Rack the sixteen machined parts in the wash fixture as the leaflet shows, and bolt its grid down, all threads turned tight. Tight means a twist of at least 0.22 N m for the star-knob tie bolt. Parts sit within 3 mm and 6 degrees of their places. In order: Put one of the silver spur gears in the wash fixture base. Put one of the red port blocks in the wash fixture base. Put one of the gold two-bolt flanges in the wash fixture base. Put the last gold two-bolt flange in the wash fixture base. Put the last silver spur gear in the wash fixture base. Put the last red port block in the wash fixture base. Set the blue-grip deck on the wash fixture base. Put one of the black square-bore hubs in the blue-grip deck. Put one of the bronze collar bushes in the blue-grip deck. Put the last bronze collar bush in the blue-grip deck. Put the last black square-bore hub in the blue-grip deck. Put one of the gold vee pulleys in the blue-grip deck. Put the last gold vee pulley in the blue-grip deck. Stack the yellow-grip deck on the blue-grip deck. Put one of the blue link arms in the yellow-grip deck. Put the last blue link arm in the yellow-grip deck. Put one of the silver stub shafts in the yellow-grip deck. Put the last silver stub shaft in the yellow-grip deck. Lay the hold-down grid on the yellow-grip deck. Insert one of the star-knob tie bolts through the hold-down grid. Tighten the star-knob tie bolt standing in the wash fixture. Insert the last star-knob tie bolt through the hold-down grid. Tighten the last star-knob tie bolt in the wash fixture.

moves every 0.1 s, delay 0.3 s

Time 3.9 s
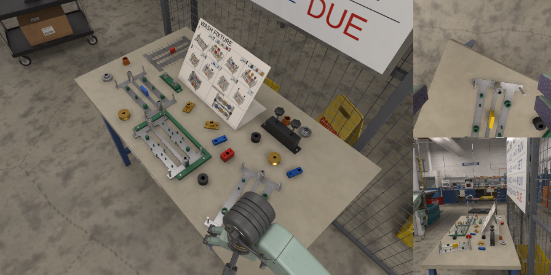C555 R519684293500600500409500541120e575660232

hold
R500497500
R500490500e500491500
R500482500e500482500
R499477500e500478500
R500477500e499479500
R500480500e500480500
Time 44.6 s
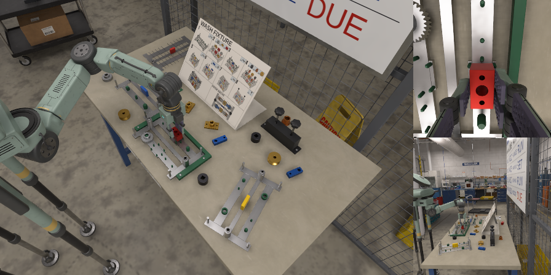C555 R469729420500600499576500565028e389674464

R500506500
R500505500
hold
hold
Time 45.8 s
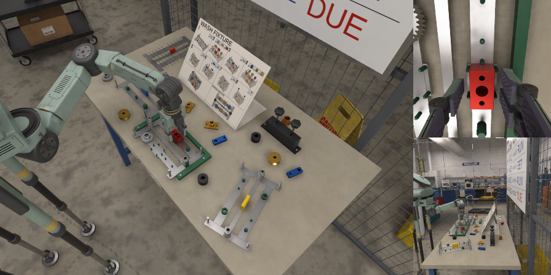C555 R469733420500600500576500565049e390676464

R506478503500499500500e502488496
R521478510500491500500e512486491
R537484517500481501500e524490486
R548490523501473501500e533494481
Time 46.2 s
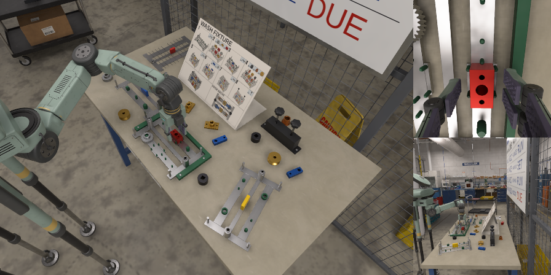C555 R469731420500600500576500565052e390676464

R553494525501468500500e536497478
R550497523501469499500e536501477
R547500522501472499500e535504476
R535507517501481499500e527506481
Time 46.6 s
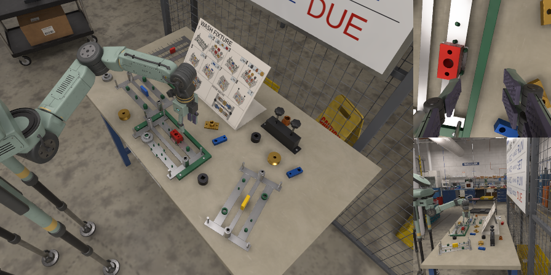C555 R484724427499600500557501582052e399671458

R522513510501489499500
R509510504
R503504502
hold
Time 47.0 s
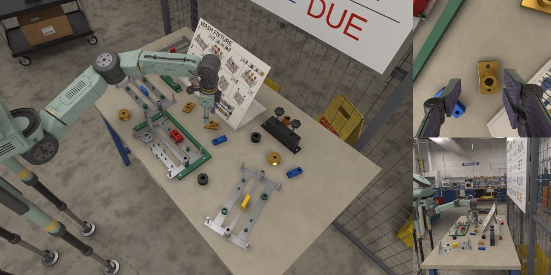C555 R503724436499600499521501598052e414673448

hold
R500513500
R500525500
R500529499
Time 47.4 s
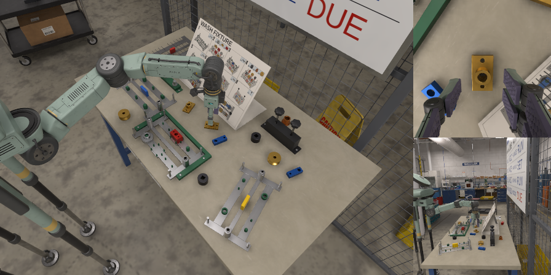C555 R505726438499600500517500598052e416674447

R500525500
R500514500e499505502
Re499497500
hold
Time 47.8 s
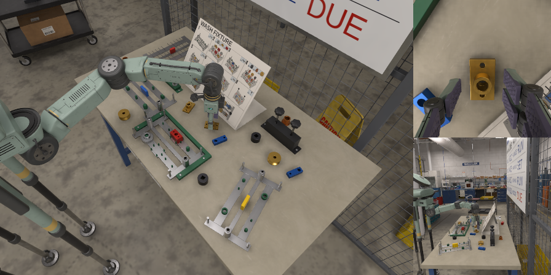C555 R505735437500600500517500598052e416679449

hold
R500500500500500500472
hold
hold
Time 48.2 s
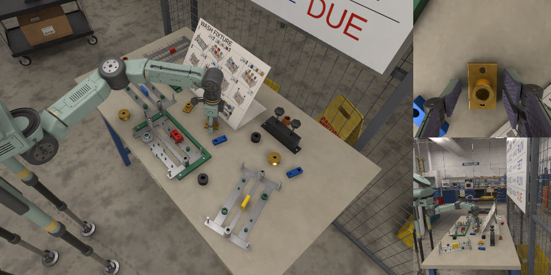C555 R505739437500600500518500598052e416679449

hold
hold
hold
hold
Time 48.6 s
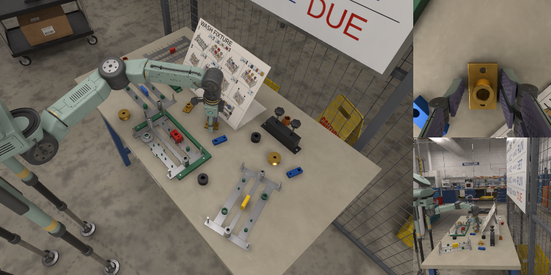C555 R505739437500600500518500598041e416679449

hold
R499498499
R494487494500501500500
R488475486500503500500
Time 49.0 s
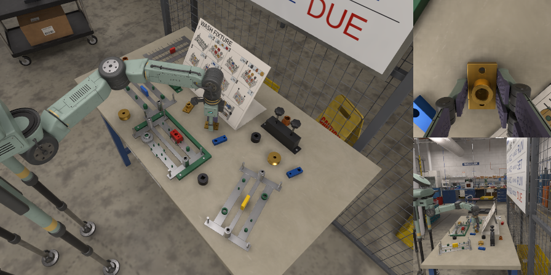C555 R505739437500600500518500598034e416679449

R475473472500509500500
R463479459500516500500e478483512
R457483453500520500500e477485512
R457485451499521501500e483489508
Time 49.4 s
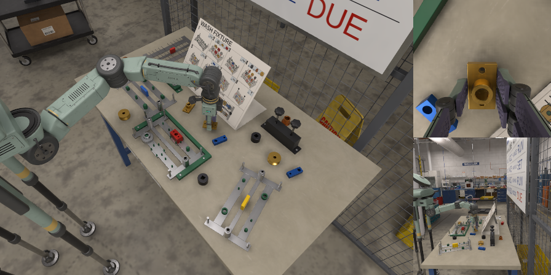C555 R503733434500600500520500598034e414677450

R457488451499522502500e486491506
R457491451499523501500e491493503
R457497452499522501500e494496502
R461505456499518501500e498500501
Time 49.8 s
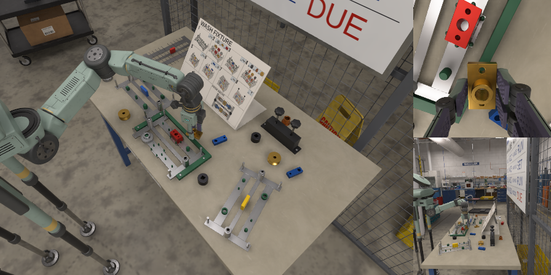C555 R485725415501600501546499589034e404670455

R473516469499513501500e503508501
R486524484499508501500e504512502
R495518493499504501500
R499505498
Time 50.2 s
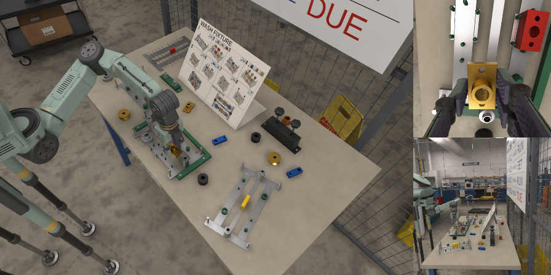C555 R467724394501600501571499570034e401668456

hold
hold
hold
R500502500
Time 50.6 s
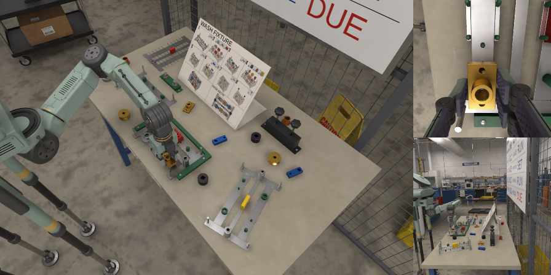C555 R463731390500600500576500565034e402671457

R500504501500501501500
R500505501
R500505500500500500500
R500505500
R500505500
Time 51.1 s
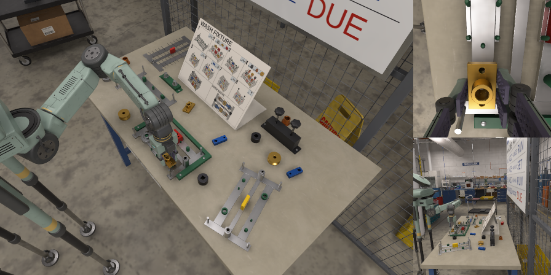C555 R463732390499600500577500564034e402672457

R500505500
R500505500
R500504500
hold
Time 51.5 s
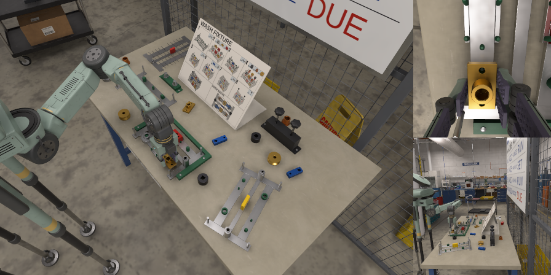C555 R463735390499600500577500564034e402673457

hold
R500500500500500500518
R500501500
hold
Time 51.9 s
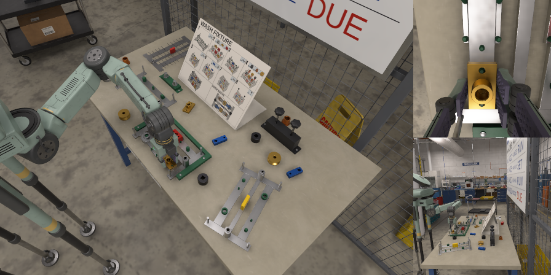C555 R463737390499600500577500564034e403674457

hold
hold
hold
hold
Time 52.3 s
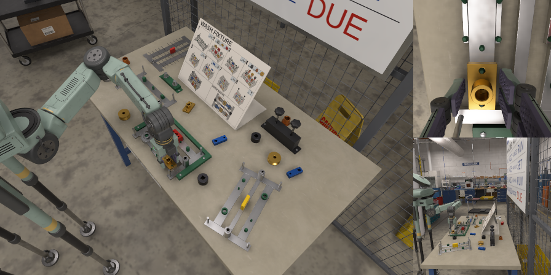C555 R463737390499600500577500564046e403675457

R500490500
R500475501e496486498
R503471516500505500500e489487502
R508477538500513500500e482499510
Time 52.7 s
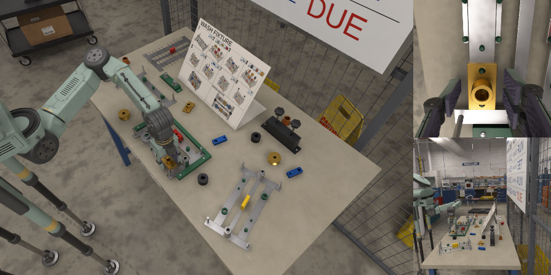C555 R463736390499600500577501564052e403675457

R512487554500520500500e479508514
R514493562500527500500e480512514
R515496564500531500500e483514512
R515497566501534500500e487513509
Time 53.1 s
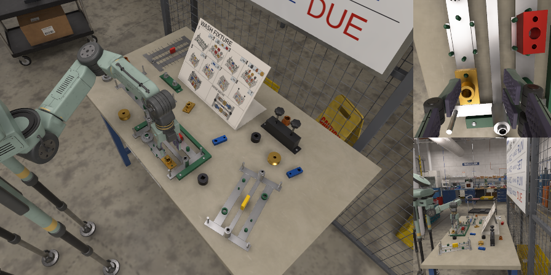C555 R465725401500600500585500553052e398671459

R514498564501535500500e491511506
R515497565501535499500e495509504
R515497565501532499500e499506502
R514499562501528500500e502505500
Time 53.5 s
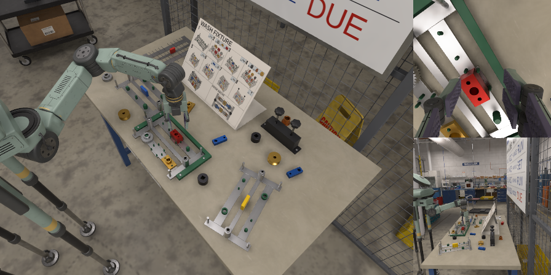C555 R472724429500600500600501508052e390677464

R511505551501522500500e505505499
R508512533501513500500e503505499
R505512518501507499500e502504500
Re500503501
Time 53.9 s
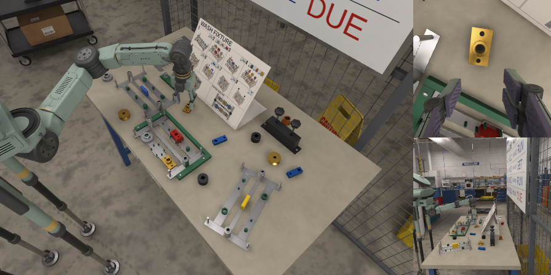C555 R478723457499600499593500463052e390680465

hold
R500500500
R500501500501500500497
R501508500
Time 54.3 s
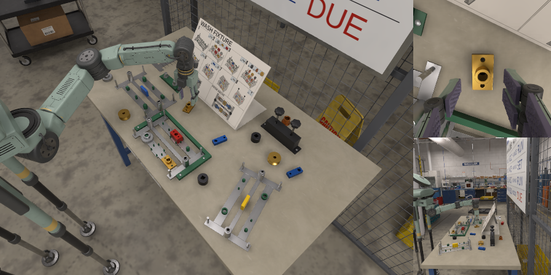C555 R479726464500600499589500455052e391682465

R501520500
R501527500
R500527500
R500518500
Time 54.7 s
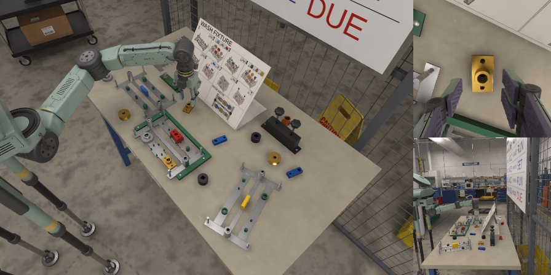C555 R480729464500600500589500455049e391683465

R500508500
hold
hold
R500500500500500500475
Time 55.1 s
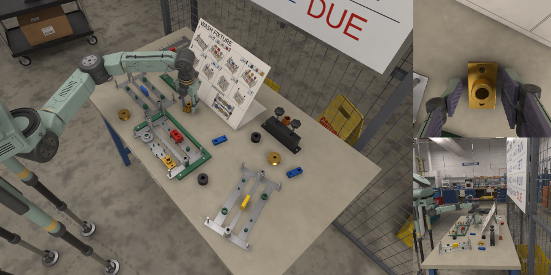C555 R480739464500600500589500455049e390689466

hold
hold
hold
hold
hold
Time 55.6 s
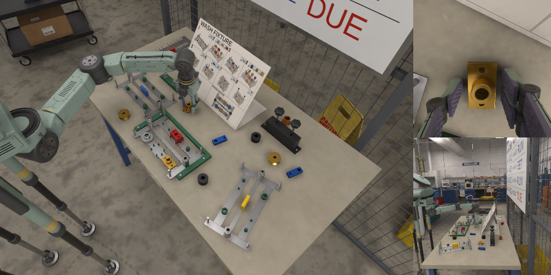C555 R480739464500600500589500455046e390689466

hold
hold
R499496499
R495483494500496500500e497487500
